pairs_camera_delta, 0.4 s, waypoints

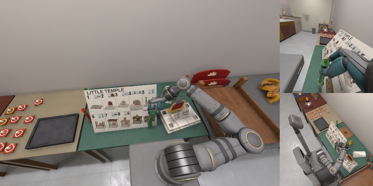R 64 111 586, -19 94 28, -96 -24 16, 5, tips 13 26 105, 14 49 105, 6 38 53. Base. Camera 715, 0 -63 -78

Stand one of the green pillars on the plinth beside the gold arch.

position x=+110 y=-45 z=+24 rotation rx=+2.7 ry=-7.0 rz=+1.9 grip=-5 thumb thumb_x=+2 thumb_y=+11 thumb_z=-3 index index_x=+1 index_y=-11 index_z=-3 middle middle_x=+0 middle_y=+0 middle_z=+0 | base forward=+0 left=+0 turn_left=+0.0
